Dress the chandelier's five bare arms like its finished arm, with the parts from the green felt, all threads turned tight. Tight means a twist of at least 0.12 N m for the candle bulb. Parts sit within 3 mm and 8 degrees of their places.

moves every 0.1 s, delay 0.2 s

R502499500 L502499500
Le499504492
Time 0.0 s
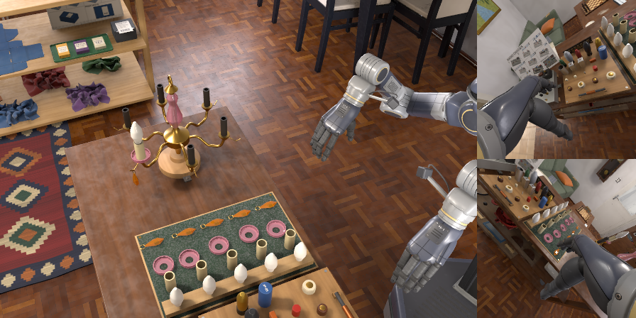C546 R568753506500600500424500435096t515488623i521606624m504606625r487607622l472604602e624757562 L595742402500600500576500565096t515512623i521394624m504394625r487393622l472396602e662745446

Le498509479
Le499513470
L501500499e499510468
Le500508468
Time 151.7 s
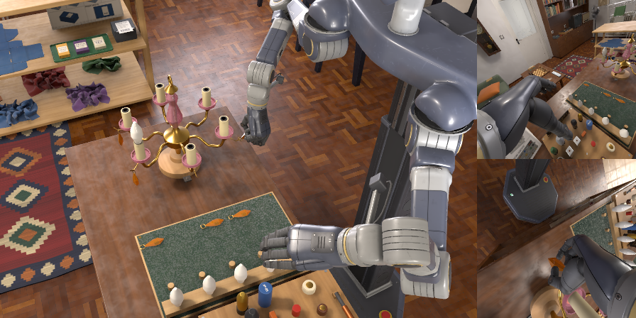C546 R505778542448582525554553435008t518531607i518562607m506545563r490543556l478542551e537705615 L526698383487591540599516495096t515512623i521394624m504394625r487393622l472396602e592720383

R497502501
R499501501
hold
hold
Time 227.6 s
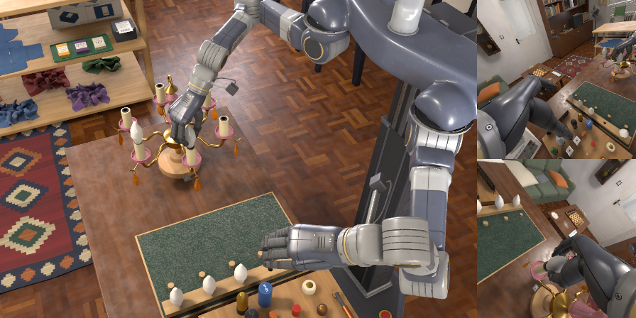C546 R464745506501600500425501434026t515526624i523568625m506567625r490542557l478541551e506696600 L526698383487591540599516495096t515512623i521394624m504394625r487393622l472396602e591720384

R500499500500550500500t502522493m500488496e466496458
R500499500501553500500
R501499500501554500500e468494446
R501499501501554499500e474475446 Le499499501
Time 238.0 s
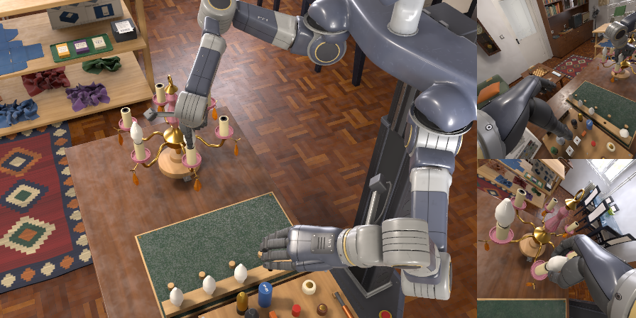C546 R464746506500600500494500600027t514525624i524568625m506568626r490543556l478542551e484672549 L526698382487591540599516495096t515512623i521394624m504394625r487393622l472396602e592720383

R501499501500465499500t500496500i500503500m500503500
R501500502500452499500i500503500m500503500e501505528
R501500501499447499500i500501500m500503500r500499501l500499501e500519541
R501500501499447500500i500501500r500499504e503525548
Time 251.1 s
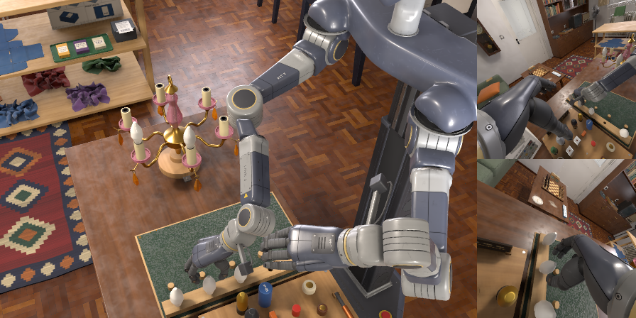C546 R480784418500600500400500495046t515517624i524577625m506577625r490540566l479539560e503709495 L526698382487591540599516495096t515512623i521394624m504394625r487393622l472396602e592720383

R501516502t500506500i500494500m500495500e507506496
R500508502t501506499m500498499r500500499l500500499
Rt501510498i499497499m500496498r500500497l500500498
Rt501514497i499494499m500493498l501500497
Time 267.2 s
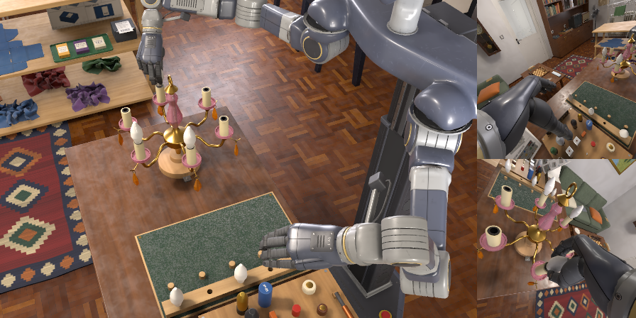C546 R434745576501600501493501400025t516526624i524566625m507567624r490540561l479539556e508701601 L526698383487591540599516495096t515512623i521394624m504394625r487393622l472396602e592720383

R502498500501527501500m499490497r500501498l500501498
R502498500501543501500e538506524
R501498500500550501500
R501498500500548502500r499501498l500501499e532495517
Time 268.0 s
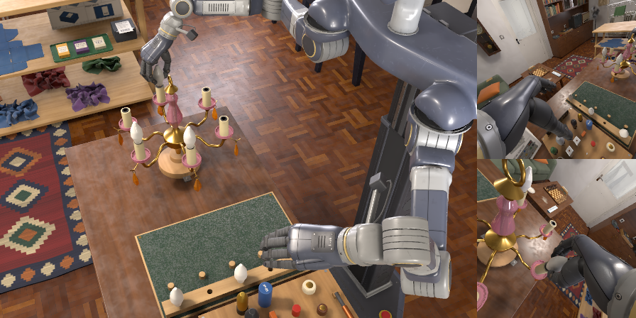C546 R434745576500600502414502448025t515526624i524566625m506567625r490541557l478541552e529700614 L526698383487591540599516495096t515512623i521394624m504394625r487393622l472396602e592720383

R502498500499540501500
R502498500500541501500
R501498500500545501500
R501498500500551501500e461493480
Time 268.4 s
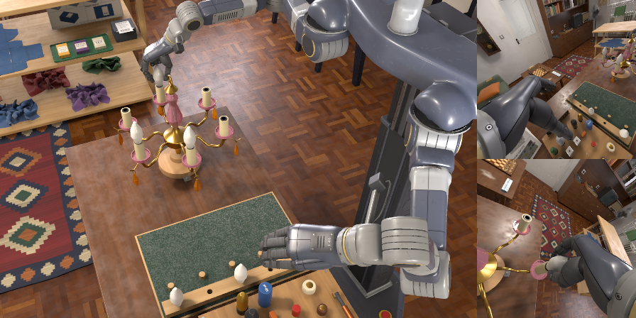C546 R434745576501600502400500507025t515527624i524566625m507567625r490543556l478542551e528693614 L526698383487591540599516495096t515512623i521394624m504394625r487393622l472396602e592720383

R501498500501554501500
R501498500501555501500e454499468
R502498501500555501500
R502498501500553500500t502519495i498492498m499490496e461501463
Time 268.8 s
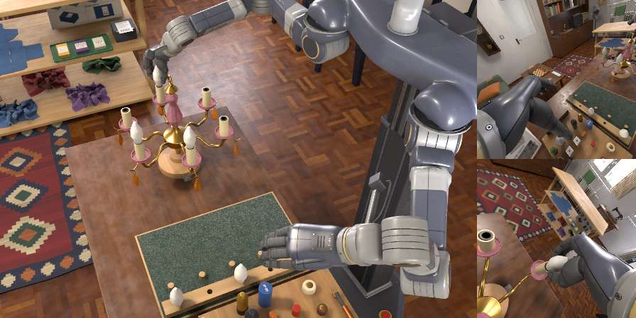C546 R434745576500600502432499573025t516527624i524566625m507567625r490543556l478542551e514691606 L526698383487591540599516495096t515512623i521394624m504394625r487393622l472396602e592720383

R502498500500542500500t501508498i499496499m500496498e471491468 Le499499500
R502498500501527500500t500499500i500501500m500501500e481485477
R503498500501508500500t500498500i500502500m500502500e494483491
R503498500500490500500t500497500i500503500m500503500
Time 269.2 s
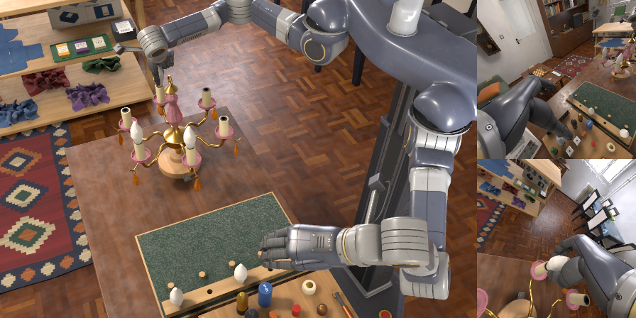C546 R434746576500600501501499600026t516526624i524567625m506568625r490543556l478542551e499690592 L526698383487591540599516495096t515512623i521394624m504394625r487393622l472396602e592720383

R502498501499470499500t500497500i500503500m500503500e515490517
R501499500499454499500t500497500m500503500
R502500500500448499500
R502500500500446499500i500501500m500501500r500498504l501498502
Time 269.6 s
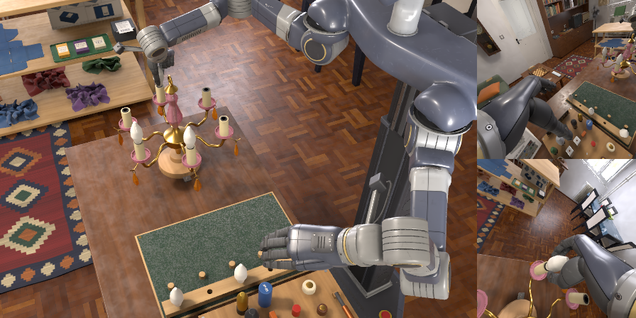C546 R434745576500600502488498599033t516523624i524570625m506571625r490543556l478542551e500684594 L526698383487591540599516495096t515512623i521394624m504394625r487393622l472396602e592720383

R501500500499446499500i500501500l500499503
R501500499499446499500i500502500r500498507l501498506e541505525
R501499499499451499500l500499504
R501498500499458500500r500500504
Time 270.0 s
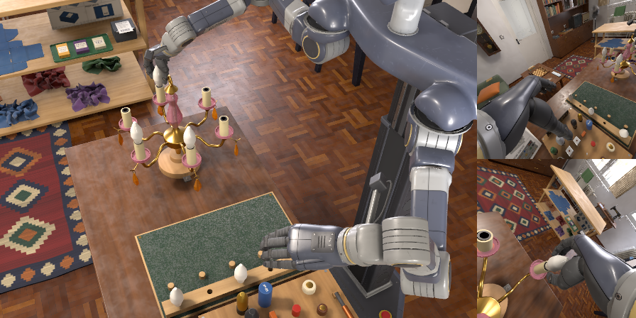C546 R434745576501600502419500559036t516521624i524572625m506573625r490541559l478541553e517684608 L526698383487591540599516495096t515512623i521394624m504394625r487393622l472396602e592720383

R500499500499461500500t499499500r500500502l500500502e518513508 Le499499500
R500499501499462500500r500500502
R500499501499463500500r500500502
R501500500499462500500l500500501
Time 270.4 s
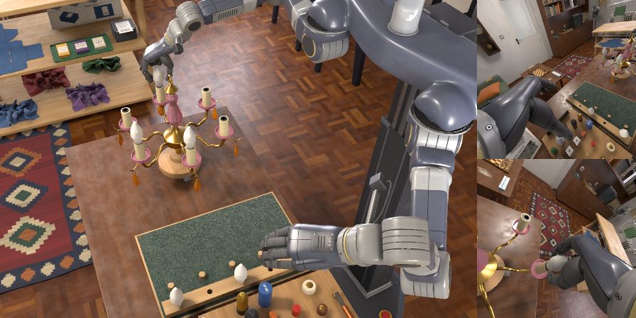C546 R435745575501600503400501495037t515521624i524573625m506573625r490541564l478540557e529688614 L526698383487591540599516495096t515512623i521394624m504394625r487393622l472396602e592720383

R501499500499460499500e486530492
R501499500500458499500m500499500l501499501
R501501500500454499500t500505500i500496500m500495500
R501500501500449499500
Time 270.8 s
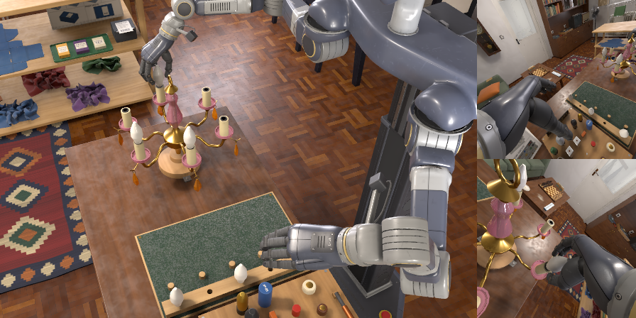C546 R434745576501600502420502440038t515520624i524573625m506573625r490541566l478540559e528699613 L526698383487591540599516495096t515512623i521394624m504394625r487393622l472396602e592720383

R501499500500456500500i500496500m500495500
R501498499500470500500t500504500i500496500m500499500e469491480
R501498500500488500500t500499500i500496500m500501500
R502498500501507500500t500501500i500501500m500499500
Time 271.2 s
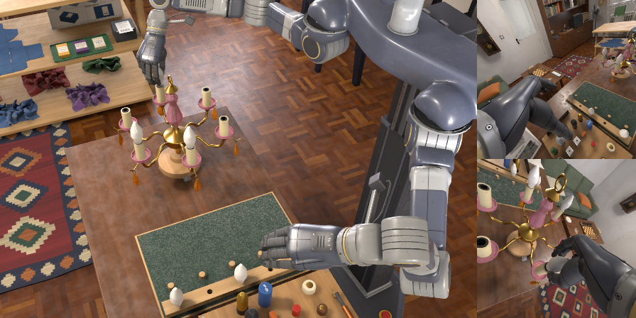C546 R434745576500600501477501403030t515524624i524569625m506568625r490541566l479539559e512702604 L526698383487591540599516495096t515512623i521394624m504394625r487393622l472396602e592720383

R502499500501526500500t500510498i499498499m500494498r500500499l500500499
R501500501501543501500t501518496i499494498m500491497r500500497l500500497e538504524
R502500501501549501500t502514497i499495499m500493498l501500497
R502499500500546502500t502515496i499494499m499492497r500500497
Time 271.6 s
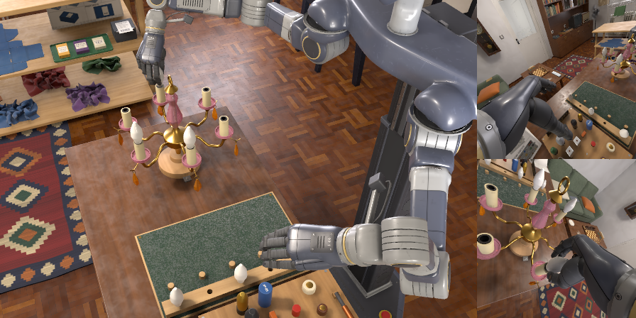C546 R434745576501600502470502405029t515524624i524567625m506567625r490541566l479539559e514702605 L526698383487591540599516495096t515512623i521394624m504394625r487393622l472396602e592720383

R501499499500543502500t502516495i499493498m499490496r500500497l501501497e523487512
R501499499500541501500t502518495i499491498m499489496
R502499500500539501500t502521494i499491498m500488496r500500497l500500498
R502499500500539501500r500500497l500500498e498485500 Le501500500
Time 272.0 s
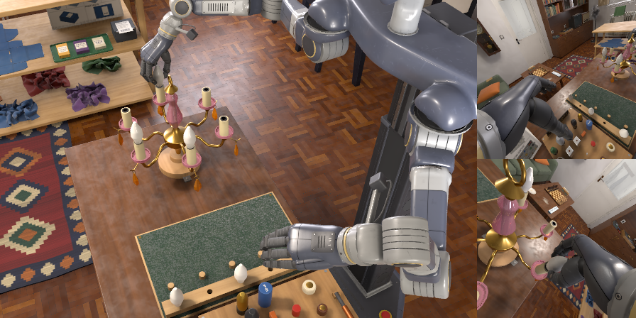C546 R434745576501600502415502447026t515526624i524567625m506567625r490540562l479539556e528699614 L526698383487591540599516495096t515512623i521394624m504394625r487393622l472396602e592720383

R501499500501540501500t503521493i498489497m500487495
R501499500501540501500t503521494m499486495r500501497l500501498
R501499500501544501500
R501499500501550501500e464492482
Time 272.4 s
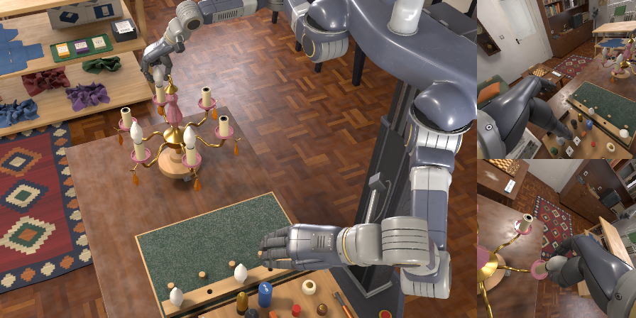C546 R434746576501600502400501505025t515527624i524567625m507567625r490540559l479540553e529692614 L526698383487591540599516495096t515512623i521394624m504394625r487393622l472396602e592720383

R501499500501553501500i499489497r499501499l500501499
R501498500501554501500e455500469
R502498500501555501500
R502499501501555500500t502520494i498490497m500488495r500501500l500501500e459504462
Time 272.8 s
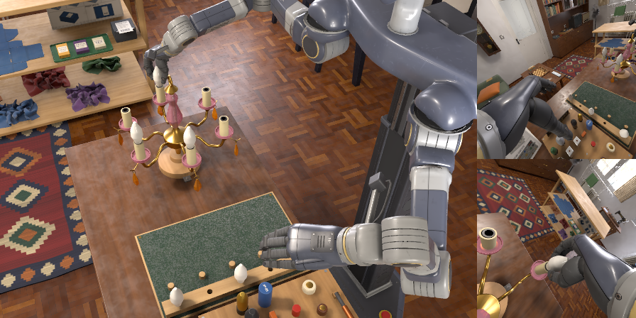C546 R434746576500600501429499570025t515527624i523567625m506566625r490541557l479541551e515690607 L526698383487591540599516495096t515512623i521394624m504394625r487393622l472396602e592720383

R502499500501545500500t501510498i499495499m500494498e468493466 Le499500500
R502498500501531500500t500500499i500501500m500501500r500499500l500499500e478486474
R502498500500512500500t500498500i500502500m500502500r500499500l500499500e490484487
R502498500500493499500t500498500i500503500m500502500
